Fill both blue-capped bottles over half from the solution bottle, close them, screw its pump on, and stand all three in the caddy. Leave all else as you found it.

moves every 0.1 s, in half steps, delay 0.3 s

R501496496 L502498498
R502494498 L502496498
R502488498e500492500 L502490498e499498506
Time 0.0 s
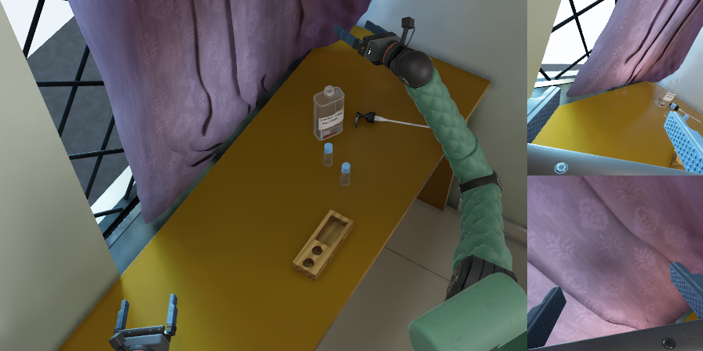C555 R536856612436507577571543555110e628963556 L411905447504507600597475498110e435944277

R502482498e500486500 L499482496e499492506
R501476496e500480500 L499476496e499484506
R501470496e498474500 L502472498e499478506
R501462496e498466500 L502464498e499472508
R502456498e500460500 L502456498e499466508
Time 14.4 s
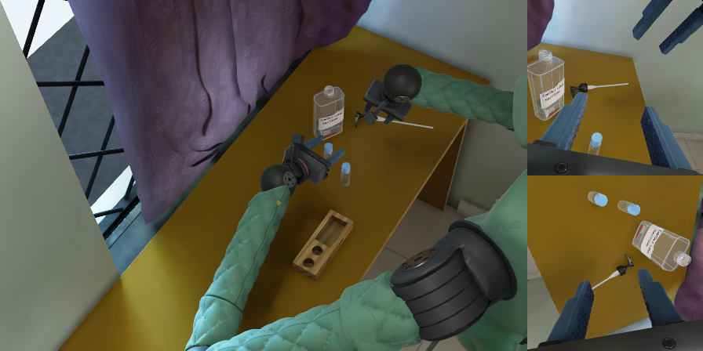C555 R550892567483593534415469543048e674893553 L521898549562530572575500434058e448878389

R475572496489516506500 L512576512
R471582494489516506500e480534462 L512588512
R469586492487516506500e478532463 L510592513
R466588491485518506500e476534459 L512594512
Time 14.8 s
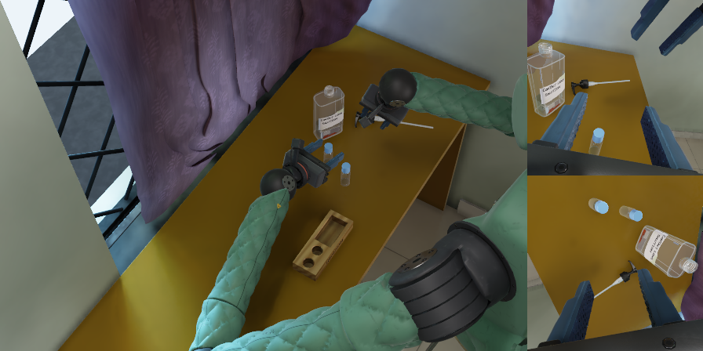C555 R548898567483594531418470548048e672897550 L521905550562530572575500434058e451881390

R466590491485518506500e474536457 L510594515
R469582492487516506500e474530461 L508588513
R473574494489516506500 L510582511
R479556495493512505500 L509562509
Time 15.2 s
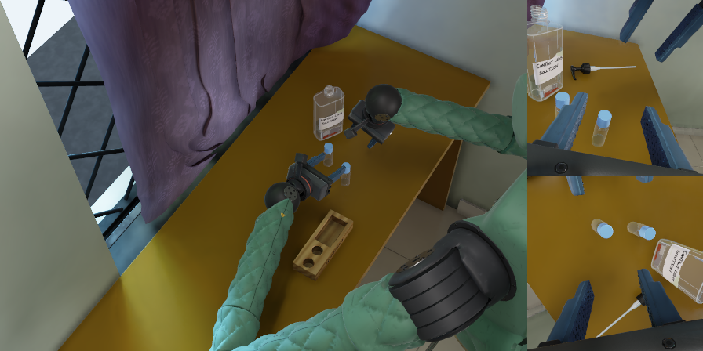C555 R541917565483596523426472561048e669904541 L523925553563530572575500434058e460892392

R487538494493514505500 L505542507
R494516499491534507500 L502520502
R498504498489554510500e473530453
R502498498493542507500 L502496500
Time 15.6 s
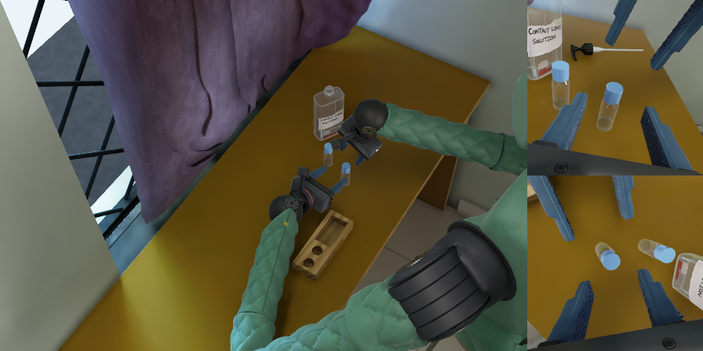C555 R534933564482597517434476571048e665910533 L525942556563530572575500434058e470900394

R502496498498518502500
hold
R502500500500500500500
hold
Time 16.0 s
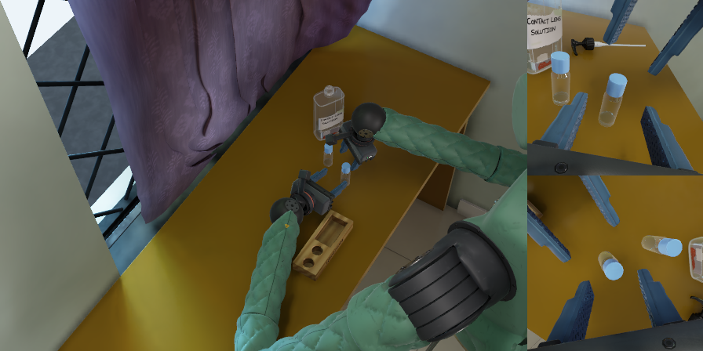C555 R534935564481597515457478588048e662915525 L525945556562530572576500434058e471902394

hold
R504496499
hold
hold
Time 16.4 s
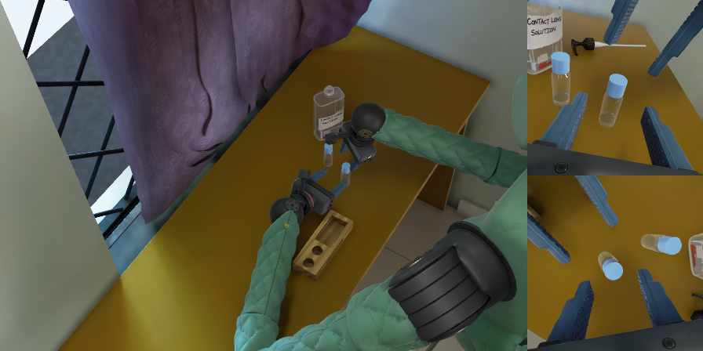C555 R533935564482597515459478588048e661915524 L525945556562530572576500434058e471902395

R502498500
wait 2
L511508508
R502498500 L519522517
R502504500497500496500 L528538528
R500512502493500491500 L531546534
R496522503486500484500 L533542534
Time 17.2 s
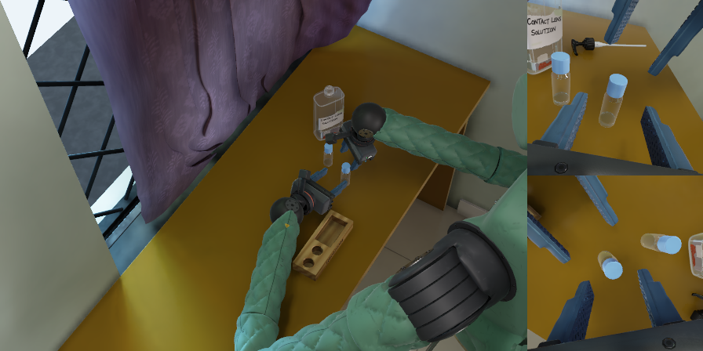C555 R534935564482597516458478588048e662915525 L525945557562530572576500434058e472902395

R496530503481500479500 L528532528
R494532501483500480500 L522522523
R498534500487500484500 L519514519498500502460
R500532500493500491500e475494508 L512504512498500502460
